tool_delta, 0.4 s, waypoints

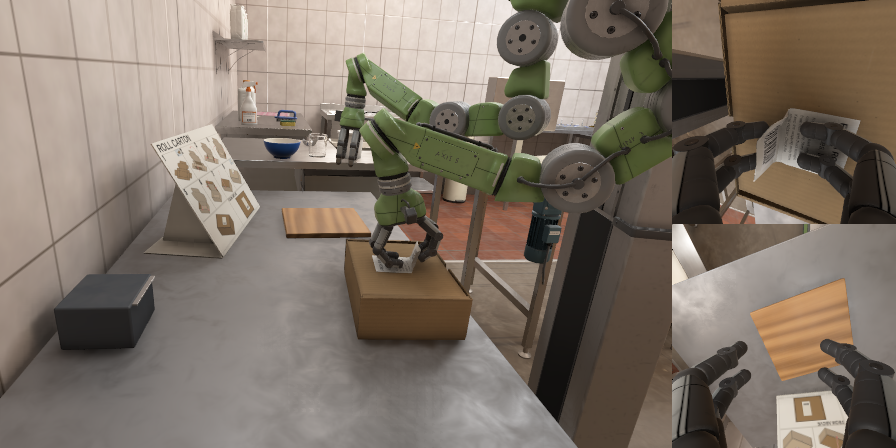R 45 229 1282, -8 100 1, -14 0 -99, 81, tips 18 -48 147, 18 49 147, -18 48 147, -18 -48 147. L 162 335 771, 27 96 3, -96 27 -10, 30, tips 19 23 131, 18 -22 131, -18 -29 130, -18 22 131. Base. Camera 404, 2 33 95, 100 -5 0

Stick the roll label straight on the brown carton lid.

R501500500500500500499t500500500i500500500m500500500r500500500 L500500508513500500501t500500500i500500500m500499500r500499499
